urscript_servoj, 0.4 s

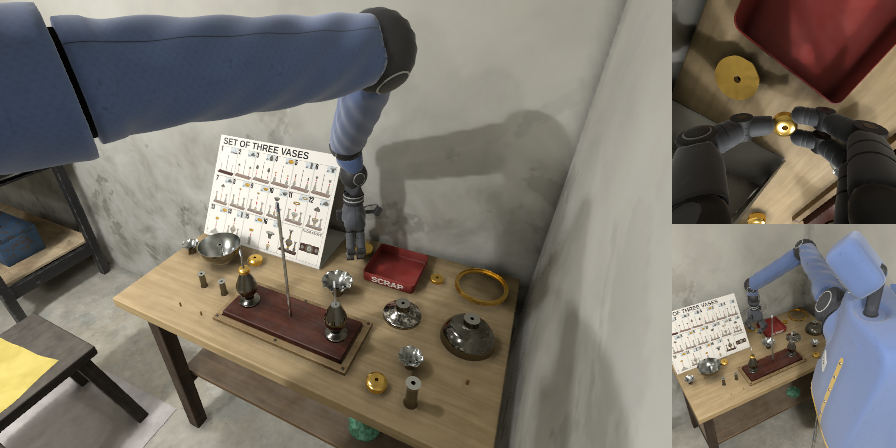R joints 35 92 -79 74 -50 13 -71, 357 -985 772, -3 2 -100, -85 53 4, 19, tips 0 -23 158, 15 18 160, -15 19 160. Torso joints 808. Base. Camera -375 -378 1493, 67 -50 -54, -61 -79 -2
servoj([0.6180, 1.6105, -1.3782, 1.2951, -0.8664, 0.2287, -1.2455])
rq_move(224)
set_thumb([0.000, -0.023, 0.158])
set_index([0.015, 0.018, 0.160])
set_middle([-0.015, 0.019, 0.160])
set_torso([0.808])
set_base([0.000, 0.000, 0.0000])

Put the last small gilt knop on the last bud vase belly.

servoj([0.7042, 1.7835, -1.4552, 1.5204, -0.8589, 0.2404, -0.9600])
rq_move(249)
set_thumb([0.000, -0.017, 0.155])
set_index([0.015, 0.013, 0.158])
set_middle([-0.015, 0.014, 0.158])
set_torso([0.806])
set_base([0.000, 0.000, 0.0004])
